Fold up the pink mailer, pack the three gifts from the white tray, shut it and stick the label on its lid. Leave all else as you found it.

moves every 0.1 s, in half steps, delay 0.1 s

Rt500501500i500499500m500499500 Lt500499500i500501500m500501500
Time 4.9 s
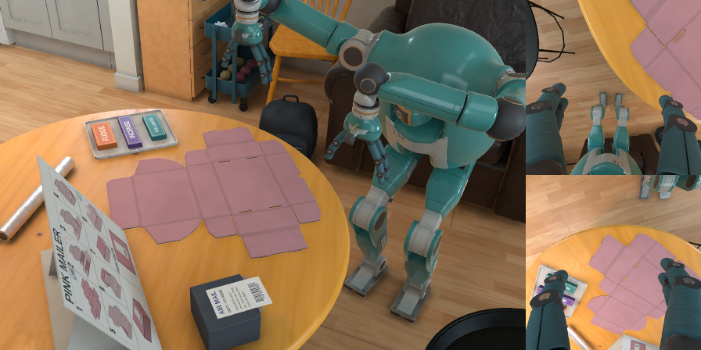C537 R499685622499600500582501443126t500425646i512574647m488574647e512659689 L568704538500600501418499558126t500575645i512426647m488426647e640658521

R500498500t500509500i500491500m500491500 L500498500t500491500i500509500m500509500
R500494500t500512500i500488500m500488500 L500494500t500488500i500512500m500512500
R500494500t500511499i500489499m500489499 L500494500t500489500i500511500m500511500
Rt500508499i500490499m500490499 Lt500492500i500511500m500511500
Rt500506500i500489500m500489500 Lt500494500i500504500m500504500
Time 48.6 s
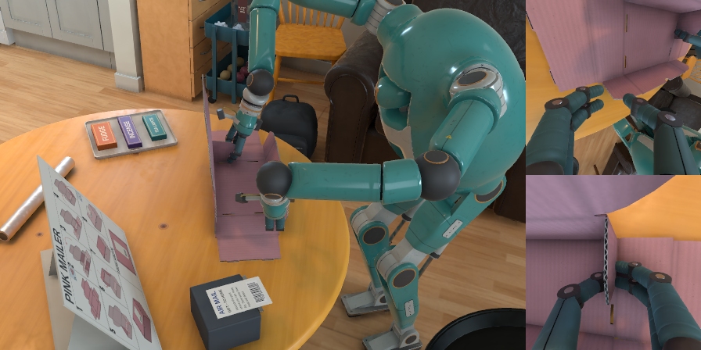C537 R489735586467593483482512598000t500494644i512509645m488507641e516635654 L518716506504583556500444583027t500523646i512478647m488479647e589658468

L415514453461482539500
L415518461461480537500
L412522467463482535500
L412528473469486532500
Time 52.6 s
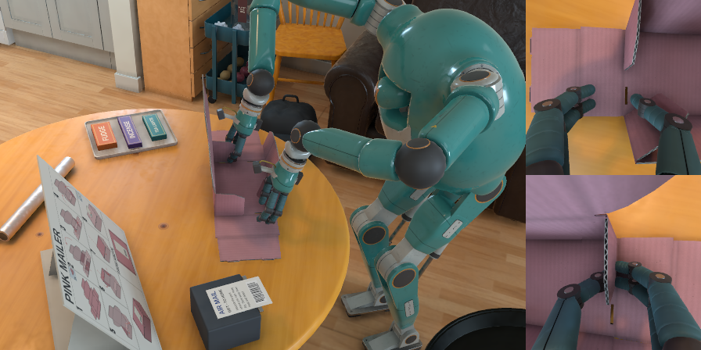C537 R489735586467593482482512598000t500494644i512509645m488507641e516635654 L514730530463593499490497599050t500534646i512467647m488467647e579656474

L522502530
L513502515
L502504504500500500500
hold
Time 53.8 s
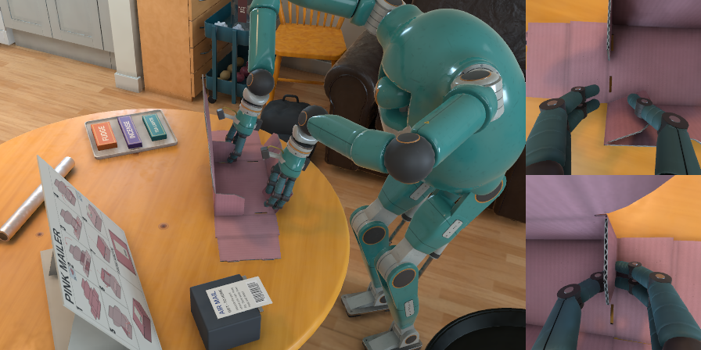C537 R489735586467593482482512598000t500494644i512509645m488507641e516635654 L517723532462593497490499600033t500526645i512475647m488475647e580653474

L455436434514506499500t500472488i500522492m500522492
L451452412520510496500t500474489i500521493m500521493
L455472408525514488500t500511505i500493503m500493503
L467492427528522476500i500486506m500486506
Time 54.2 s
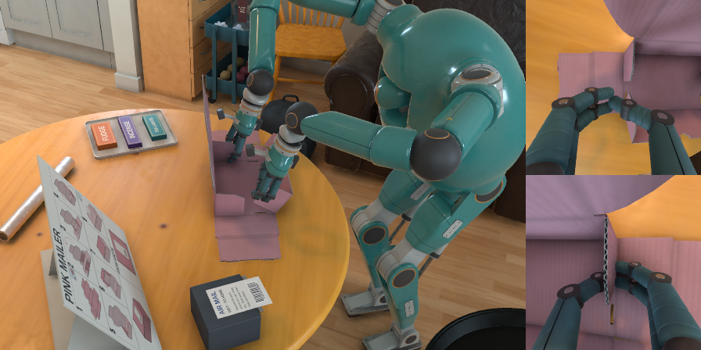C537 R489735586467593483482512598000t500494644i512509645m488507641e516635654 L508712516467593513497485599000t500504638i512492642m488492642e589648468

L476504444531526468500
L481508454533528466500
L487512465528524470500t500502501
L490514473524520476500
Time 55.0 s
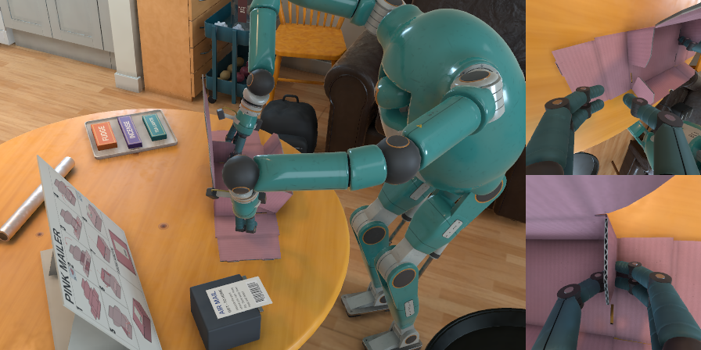C537 R489735586467593483482512598000t500494644i512509645m488507641e516635654 L505715501512584554515445582026t500522646i512479646m488479646e570660483

L498508494505504492500
hold
hold
hold
L492506499496486500500t500495500i500505500m500505500
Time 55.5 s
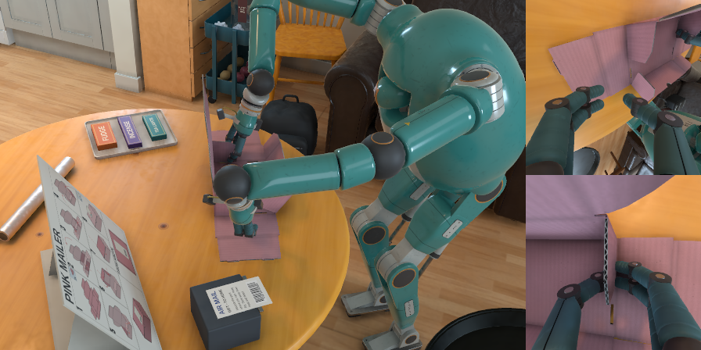C537 R489735586467593483482512598000t500494644i512509645m488507641e516635654 L505716501516582555514443581026t500522646i512479646m488479646e568661486

L488508499492470501500
L490508499492466501500t500495500i500505500m500505500
L490510499494466502500t500495500i500505500m500505500
L490514501496464502500t500495500i500505500m500505500
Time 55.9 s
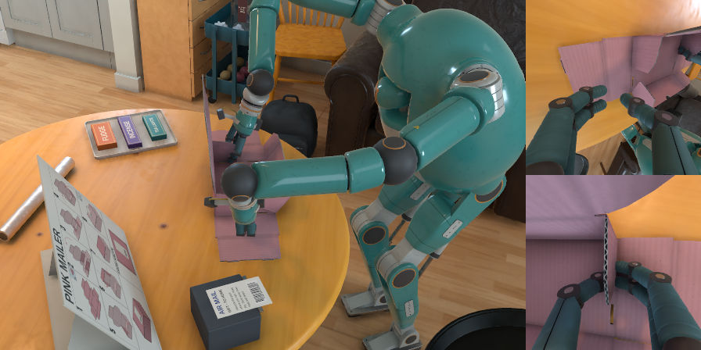C537 R489735586467593483482512598000t500494644i512509645m488507641e516635654 L503717501504585553498447585016t500517646i512484647m488484647e575660478

L492518501498464504500t500495500i500505500m500505500
L492518499498464504500t500496499i500503499m500503499e536492471
L492520499498464502500t500489495i500508497m500508497e532490476
L494522500500464502500t500497499i500502499m500502499
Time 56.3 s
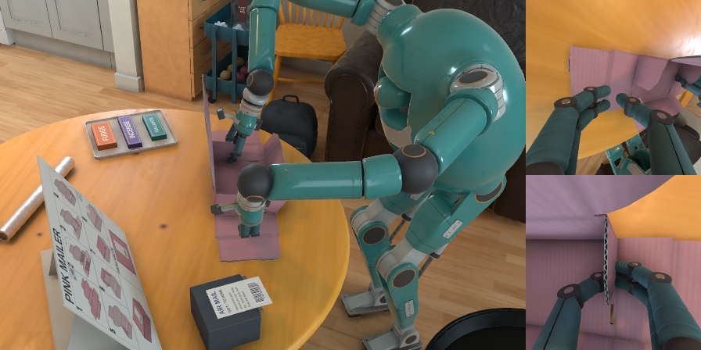C537 R489735586467593483482512598000t500494644i512509645m488507641e516635654 L502720501488586549475449583005t500511645i512489646m488489646e583659472

L496526500500464504500t500494497i500505498m500505498
L496526500500466504500t500505503i500497502m500497502
L496528500502468502500
L496530500504476502500i500497502m500497502
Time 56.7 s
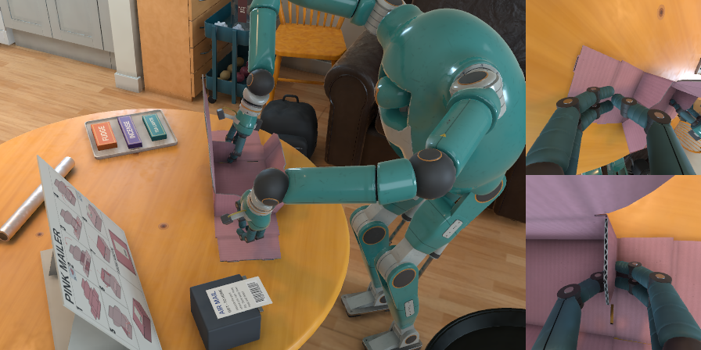C537 R489735586467593483482512598000t500494644i512509645m488507641e516635654 L501725501474586544456449573000t500508644i512492646m488492646e589659468

L498532500502488502500
L498538500
L496540500
L496528500
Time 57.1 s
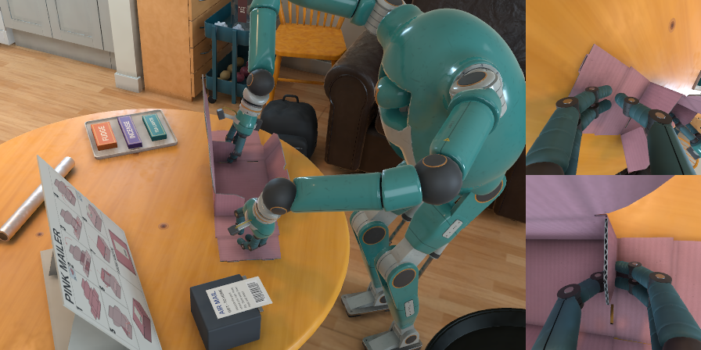C537 R489735586467593483482512598000t500494644i512509645m488507641e516635654 L501732501469585543450447569004t500511646i512490647m488490647e590662468

L496510500
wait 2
L498506500
L498510500
L496514500
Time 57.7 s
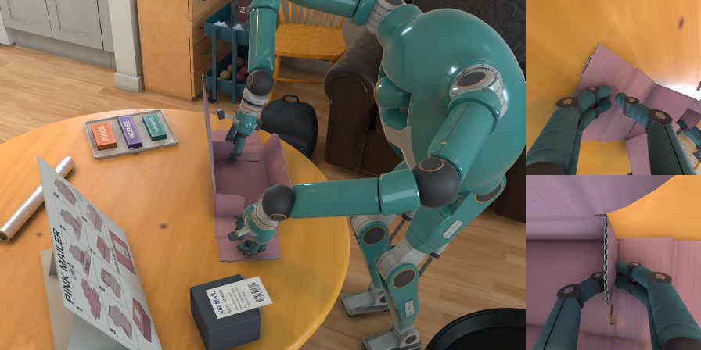C537 R489735586467593483482512598000t500494644i512509645m488507641e516635654 L501734501469585543450447569004t500511646i512490647m488490647e590663468

L496514500
L496516500
hold
L500514502500498500500i500496502m500496502
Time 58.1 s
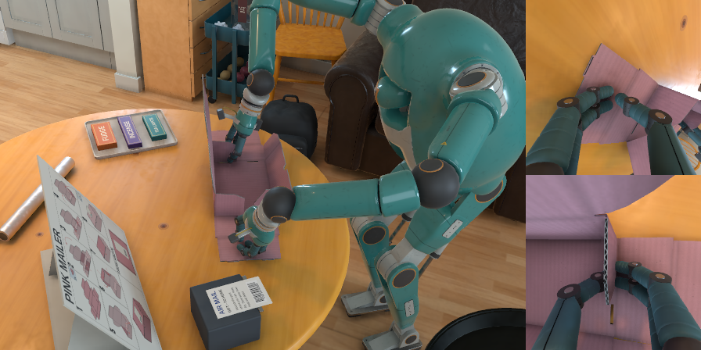C537 R489735586467593483482512598000t500494644i512509645m488507641e516635654 L501735501469585543450447569001t500511646i512493645m488493645e590664468

L506514502500496500500m500495502
L514516505500496498500i500495502m500494502
L524516506500494496500i500494503
L534516505500490496500i500492503m500492503
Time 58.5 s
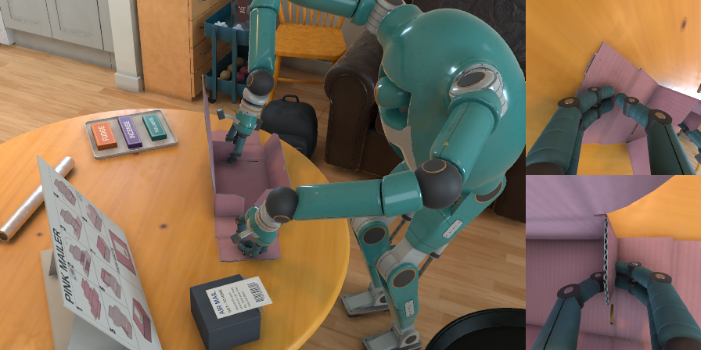C537 R489735586467593482482512598000t500494644i512509645m488507641e516635654 L503735502467585542449447567000t500511646i512494645m488494645e593662466

L538516505500488498500i500491503m500491504
L540516507500488498500i500490504m500490504
L540516507500488496500i500489504m500489505
L538518507500490496500i500489504m500488505
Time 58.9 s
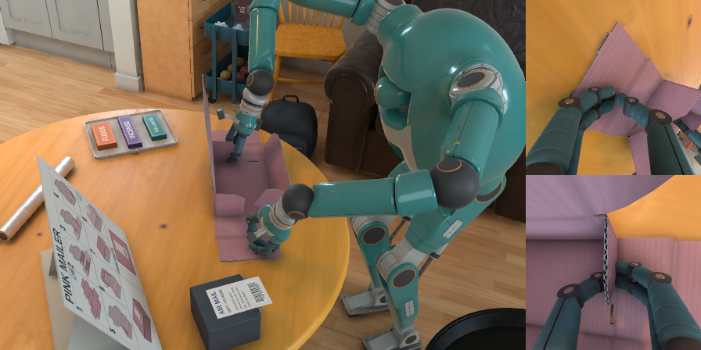C537 R489735586467593482482512598000t500494644i512509645m488507641e516635654 L510735503463584538443446562000t500511646i512494645m488494645e600659463

L533518509500492496500i500488504m500487505
L528518506502494496500i500487504
L520520504502496496500m500486505
L512520503500498496500i500487504m500485504
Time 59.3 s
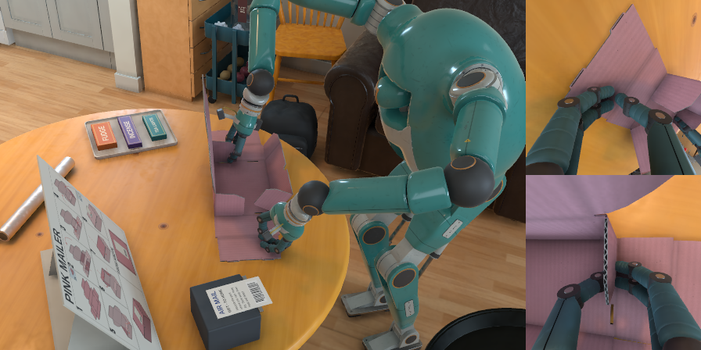C537 R489735586467593482482512598000t500494644i512509645m488507641e516635654 L515735504460584537440446558001t500511646i512493645m488494646e603657461

Li500486504m500484504
L508520501
Li500486505m500484505
Li500486505m500484505
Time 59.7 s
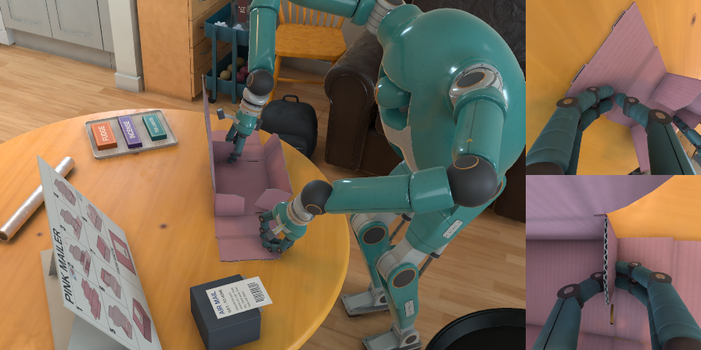C537 R489735586467593482482512598000t500494644i512509645m488507641e516635654 L516735505460584536439446558002t500511646i512492646m488492646e604657461

Li500485505m500483505
L510522501500498494500 B500502498
R503542508504498496500 L514522501m500483505 B501504496
L516522501500498496500i500485505m500483505 B501506494
R503542508502498496500 L516522501 B501507492
R503542508502496496500 L518524501500496494500m500483505 B502509491
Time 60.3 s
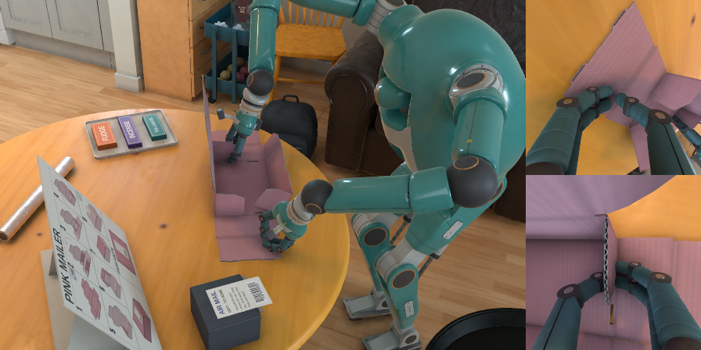C537 R489735586467593483482512598000t500494644i512509645m488507641e517635654 L516735505459584536439445558003t500511646i512491646m488491646e603656459

R503542510504496496500 L520524504500496494500i500485504 B502511489
R503542508504496496500 L522524504500496496500m500483505 B502512488
R503542508504496496500 L524524504500494496500 B503513487
R503542510502496496500 L524524506498494494500 B503514486
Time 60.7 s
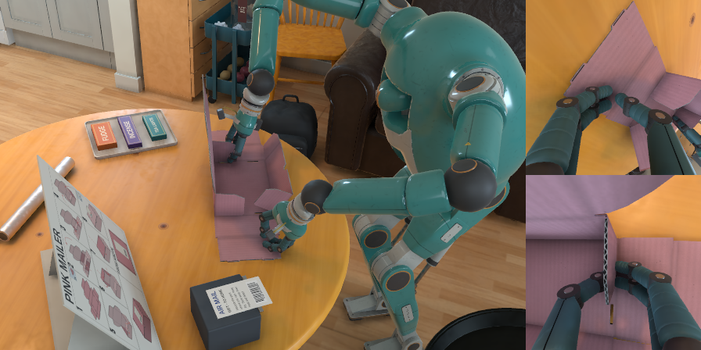C537 R489735586467593483481512598000t500493644i512509645m488507641e520635653 L516735505459584537440445558003t500511646i512491646m488491646e600655454

R503542508502494496500 L524524506498494494500i500484504m500482505 B503515484
R503542508504494496500 L526524506500494494500 B503515484
R503542510504494494500 L526524506500494494500 B503516484
R503542510502494494500 L526524506500494496500 B503516484
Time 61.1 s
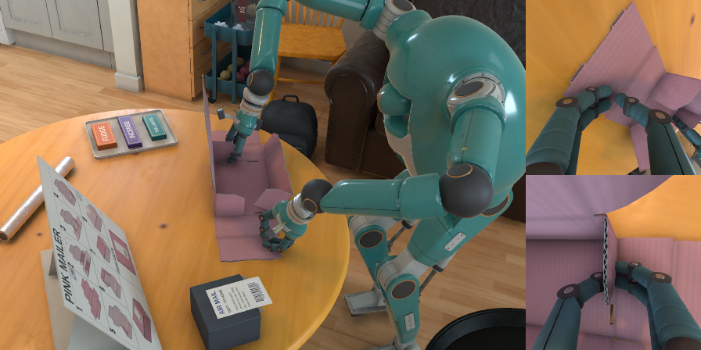C537 R489735586467593483481512598000t500493644i512509645m488507641e523635652 L516735505460584536439446558004t500511646i512490646m488490646e596653448

R503542510502496496500 L526524506500494496500 B503515485
R503542510504496496500 L524524504500494494500 B503514485
R503542510504494496500 L522524504500494494500m500482506 B503513486
L522524504498494496500 B502513487
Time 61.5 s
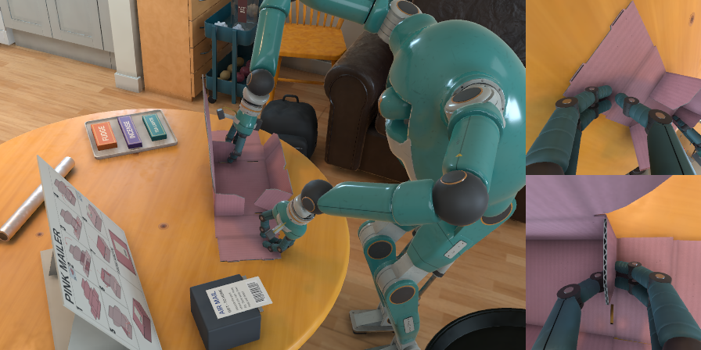C537 R489735586467593483482512598000t500493644i512509645m488507641e527635651 L516735505460584537439446558004t500511646i512490646m488490646e591653442

R503542510502496496500 L520524506498494496500 B502512488
R503542510502496496500 L518524503 B502510489
L516524503500496494500 B502508491
R505542510504498496500 L514524503 B501507493
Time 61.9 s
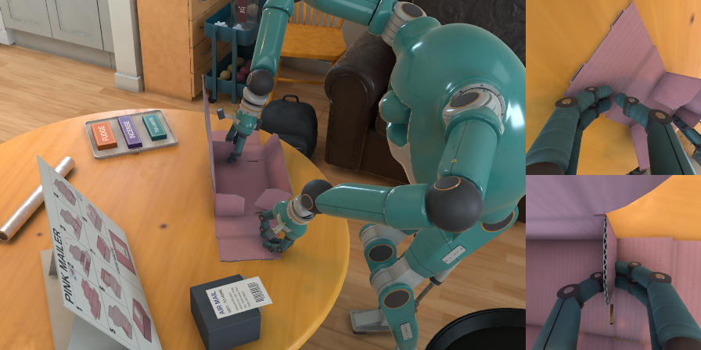C537 R489735586467593482482512598000t500493644i512508645m488507641e529635651 L516735505460584537440446558004t500511646i512489647m488490647e588652439

Li500486505m500482505 B501505495
L510524501500498496500 B501503497
R505542510502500494500
hold
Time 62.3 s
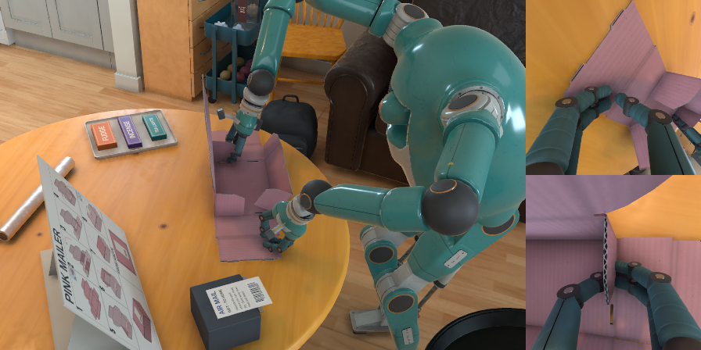C537 R489735586466593483482512598000t500493644i512508645m488507641e530635650 L516735505460584537439446558004t500511646i512490647m488490647e587652437

L504524500i500486504
hold
Li500487504
R503544510 Lm500482504
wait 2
L496488500500500500500t500508500i500478503m500473503
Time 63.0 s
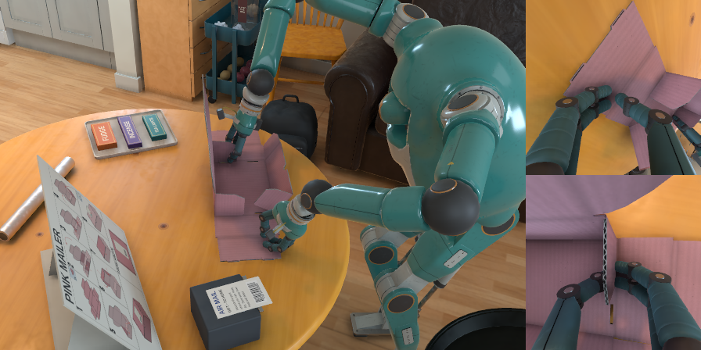C537 R489735586467593482482512598000t500493644i512508645m488507641e530635650 L516735505460584537439446558004t500511646i512490647m488490647e587652437

L494474500500504498500t500511500i500473502m500468502
L490476495498520496500i500480499m500474499
L489480491496538494500i500502498
L487480491496546494500i500511498m500504499
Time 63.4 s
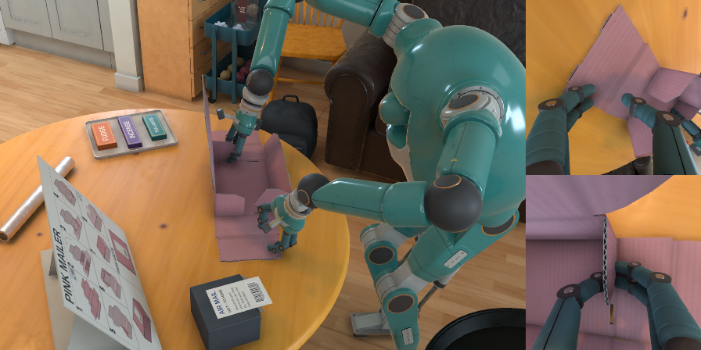C537 R489735586467593482482512598000t500493644i512508645m488507641e530635650 L515729504468585541447448567042t500521646i512467648m488459648e587649437

L485478491496550494500i500512499m500516499e483512507
L479476484498560494500i500507499m500518499e477536508
L474474476503568492500m500513499e465550515
L468476469507572492500m500507499e450548526
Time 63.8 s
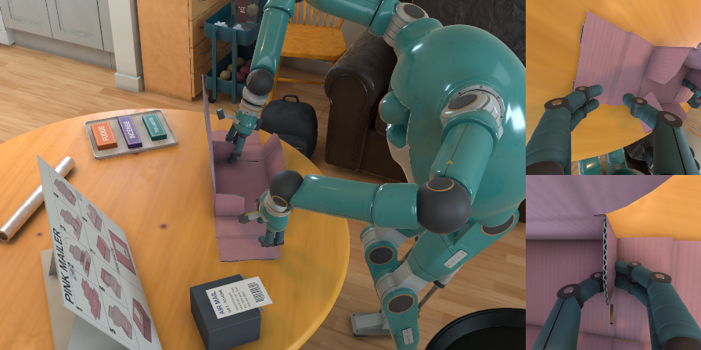C537 R489735586467593482482512598000t500493644i512508645m488507641e530635650 L512723500492586549479450584028t500522646i512478647m488475647e582656440

L461484459512570495500e435540539
L461496457514562497500
L470504468508536499500
L483508481502512500500
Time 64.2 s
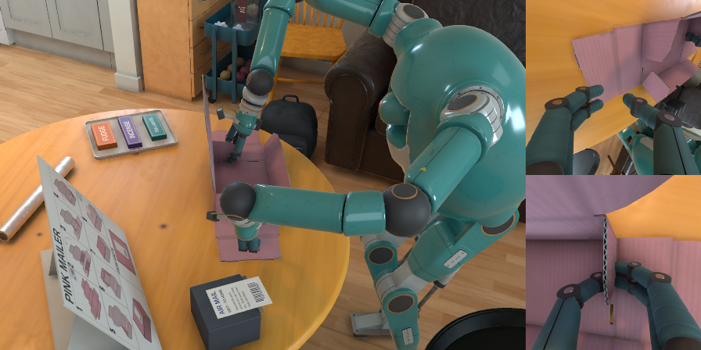C537 R489735586467593482482512598000t500493644i512508645m488507641e530635650 L506720492515582556514442581027t500522646i512478647m488478647e569663448

L493508489498502500500
hold
L494506500
hold
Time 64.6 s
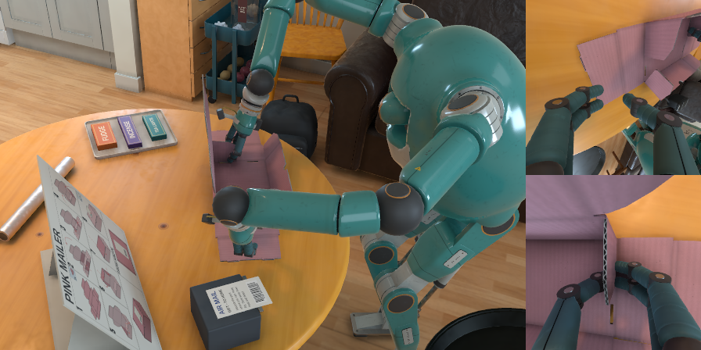C537 R489735586467593482482512598000t500493644i512508645m488507641e530635650 L505721491516582555514443581027t500522646i512478647m488478647e569663448

L496504500
hold
L496510498
L499544492
L501574486
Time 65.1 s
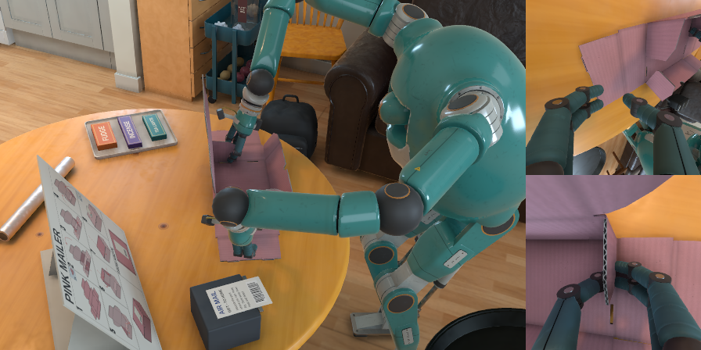C537 R489735586467593482482512598000t500493644i512508645m488507641e530635650 L505724490516582555514443581027t500522646i512478647m488478647e569665449

L499562490
L496532498
L496516500
L498510500
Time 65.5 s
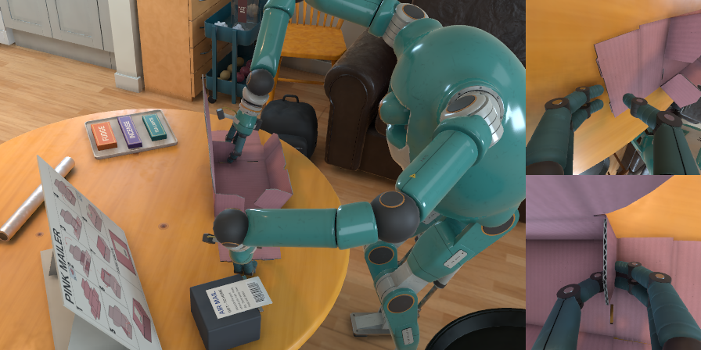C537 R489735586467593482482512598000t500493644i512508645m488507641e530635650 L506733489516582555514443581027t500522646i512478647m488478647e568669449

L496506500
L496504500
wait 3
L496506500
L496508500
Li500499500
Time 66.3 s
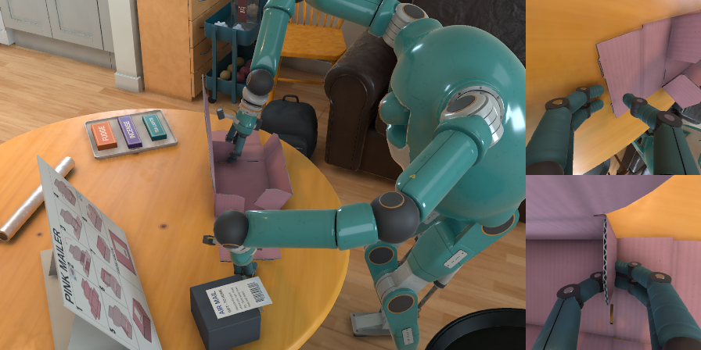C537 R489735586467593482482512598000t500493644i512508645m488507641e530635650 L506734489516582555514443581026t500522646i512480646m488478647e568669450

L498508502
hold
L496506504i500497501
L495506510
L495506516i500496501
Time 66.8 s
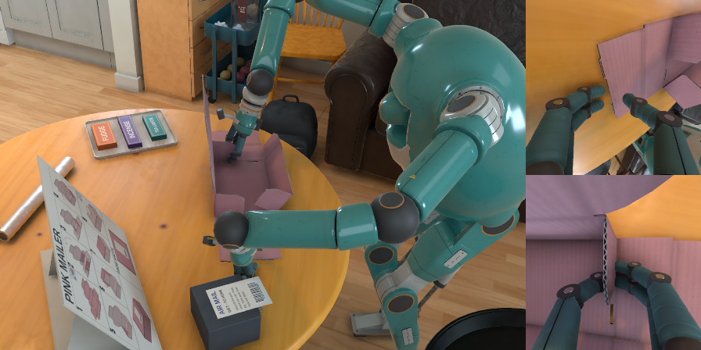C537 R489735586467593482482512598000t500493644i512508645m488507641e530635650 L505734489515582555514443581025t500522646i512481646m488479646e568669450

L495508518
L495508516m500499501
L497506514i500495502
L497508514
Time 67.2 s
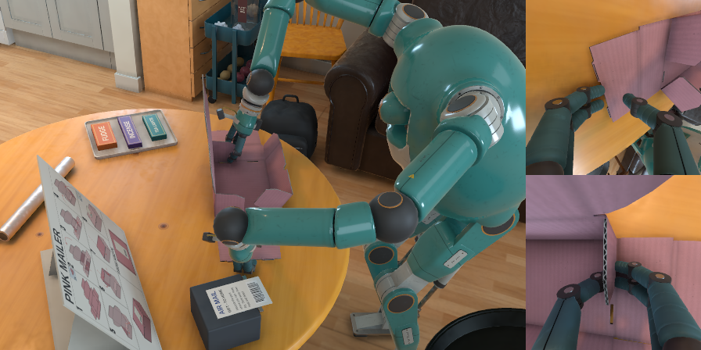C537 R489735586467593482482512598000t500493644i512509645m488507641e530635650 L505734491515582555514444581026t500522646i512479646m488479647e568669450

L495508514i500496502
hold
hold
hold
L497502508i500498502
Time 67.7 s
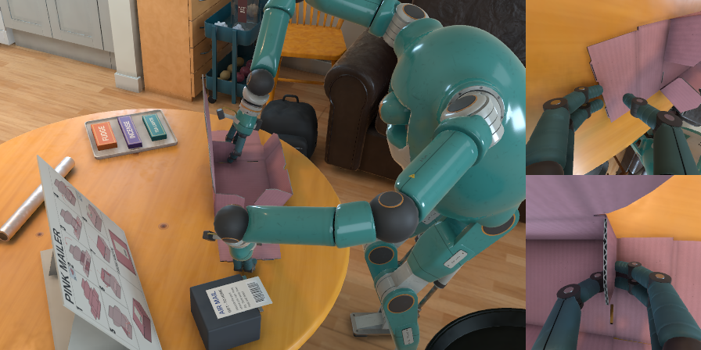C537 R489735586467593483482512598000t500493644i512509645m488507641e530635650 L505733492515583554514444582027t500522646i512478646m488478647e568669450

L499502514502502502500
L501504516501502512500i500500501
L503506512500502524500
L505506510500504532500i500504500
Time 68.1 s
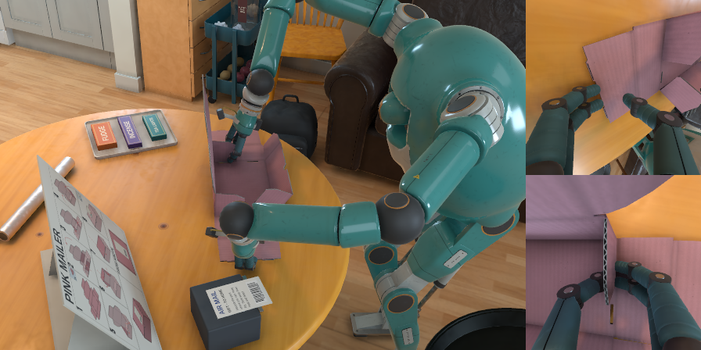C537 R489735586467593482482512598000t500493644i512509645m488507641e530635650 L506733493507585553519447582029t500522646i512473648m488478647e573668446

L505504510500502532500i500506500
L505502510501500534500i500507499m500501499
L503502510501500536500i500509499
L503502510499500536500i500511498
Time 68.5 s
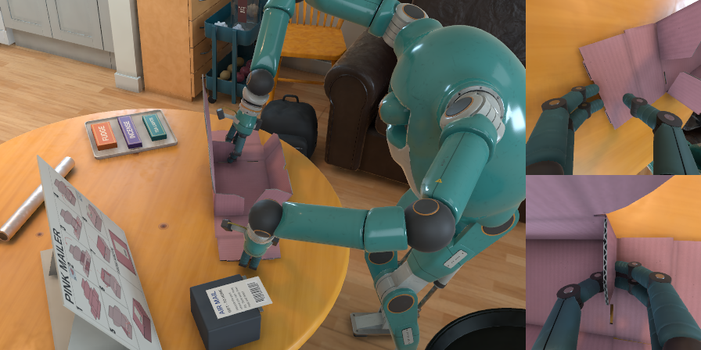C537 R489735586467593482482512598000t500493644i512509645m488507641e530635650 L507733493484585551532455584029t500522646i512472649m488479646e584665439

L503500510499498534500i500512497
L501498510506488521500i500513497
L497498510513480509500i500514496
L495500512516476503500i500515496
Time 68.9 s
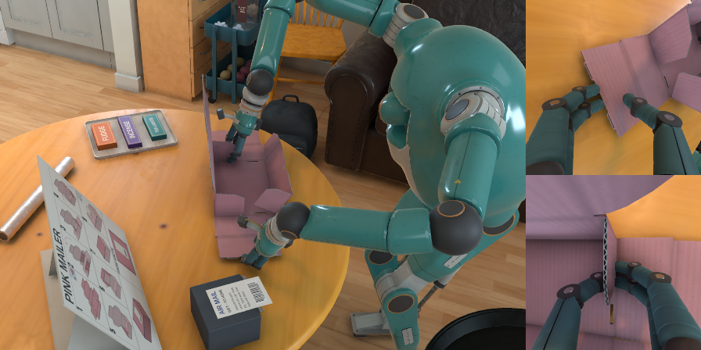C537 R489735586467593482482512598000t500493644i512509645m488507641e530635650 L508732493466579550531459586028t500522646i512474648m488479646e592662435

L495502512516474501500i500515496
L497502512518474501500i500515496m500500501
L497500512518474499500i500514496
L495496512515476489500i500514496
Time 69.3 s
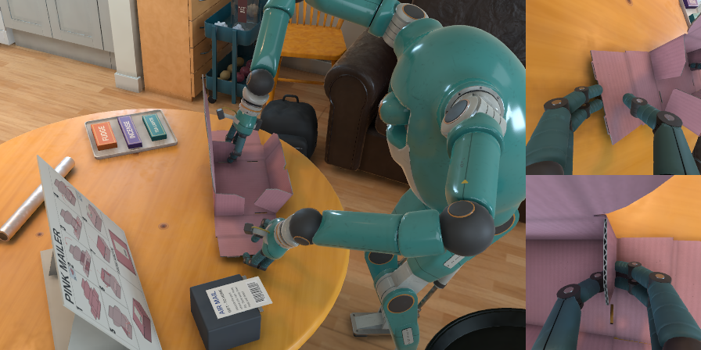C537 R489735586467593483482512598000t500493644i512509645m488507641e530635650 L507732494454573551513449585027t500522646i512478647m488477647e596660434

L491492509512480477500i500513496
L489492507512480473500
L489496507512478475500
L489498507512476475500i500508498
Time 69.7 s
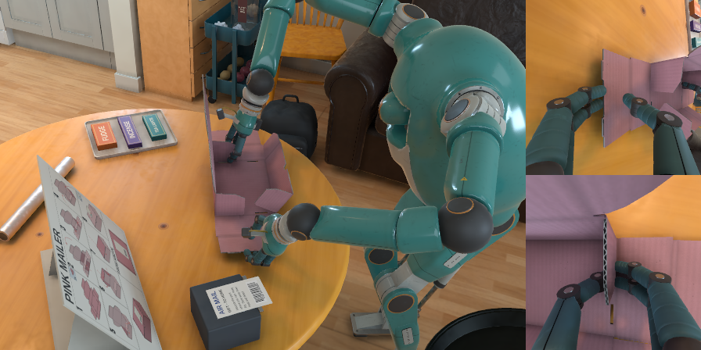C537 R489735586467593483482512598000t500493644i512508645m488507641e530635650 L506730494459576549490442581024t500522646i512484645m488478647e593659435

L487496507510476475500i500505498e477494508
L487496507508478475500i500504499
L489496507506478476500i500502500m500501499
L490496505506478476500i500500501
